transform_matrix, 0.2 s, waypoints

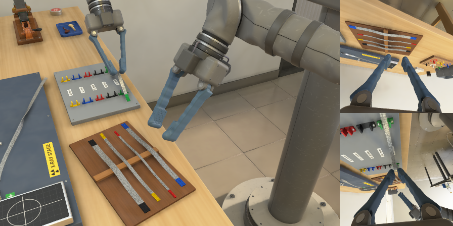R 595 -261 72, 7 63 -77, -99 11 0, 9. L 640 73 116, 61 6 -79, -9 100 0, 34. Camera 888 508 520, -41 -69 -59, -86 52 0
right matrix: -0.083 -0.994 0.069 0.595 -0.770 0.108 0.629 -0.261 -0.633 -0.001 -0.774 0.072; gripper: 0.009
left matrix: -0.786 -0.091 0.611 0.640 -0.072 0.996 0.056 0.073 -0.614 0.000 -0.789 0.116; gripper: 0.034

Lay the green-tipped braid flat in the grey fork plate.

right matrix: -0.086 -0.994 0.065 0.595 -0.775 0.108 0.623 -0.263 -0.627 0.003 -0.779 0.066
left matrix: -0.786 -0.091 0.612 0.640 -0.072 0.996 0.056 0.073 -0.614 0.000 -0.789 0.116
